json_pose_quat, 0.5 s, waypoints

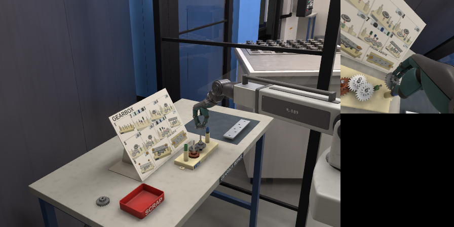R 708 -204 137, 0 0 -100, 97 -23 0, 20, tips 13 30 122, 24 64 123, 6 64 123, -8 29 64, -17 31 56. Base. Camera 22 999 778, 54 -75 -39, -82 -57 -3
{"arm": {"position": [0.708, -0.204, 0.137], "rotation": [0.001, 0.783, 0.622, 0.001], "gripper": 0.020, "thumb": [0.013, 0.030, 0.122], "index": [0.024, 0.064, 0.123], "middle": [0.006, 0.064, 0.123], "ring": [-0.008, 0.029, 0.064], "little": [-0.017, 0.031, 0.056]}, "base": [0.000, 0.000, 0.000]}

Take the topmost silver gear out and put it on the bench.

{"arm": {"position": [0.765, -0.291, 0.128], "rotation": [0.000, 0.784, 0.621, 0.002], "gripper": 0.004, "thumb": [0.015, 0.042, 0.118], "index": [0.023, 0.058, 0.122], "middle": [0.006, 0.057, 0.120], "ring": [-0.008, 0.029, 0.063], "little": [-0.016, 0.031, 0.057]}}
